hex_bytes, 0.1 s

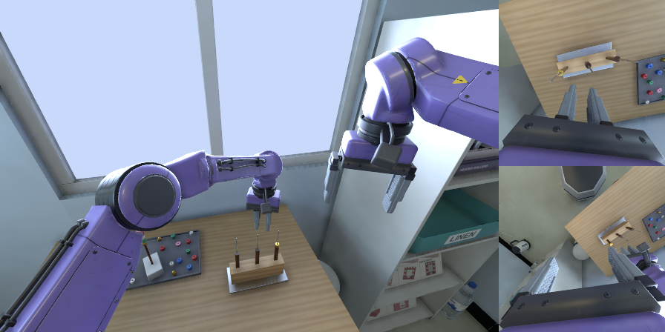R 201 250 301, 0 100 0, -97 0 25, 94. L 41 498 471, -1 100 -8, -98 1 19, 23. Base. Camera 698, 0 51 86, 100 0 0

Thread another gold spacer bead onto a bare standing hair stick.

80080080080080080000086591D7F98047F37DDC0F800800800
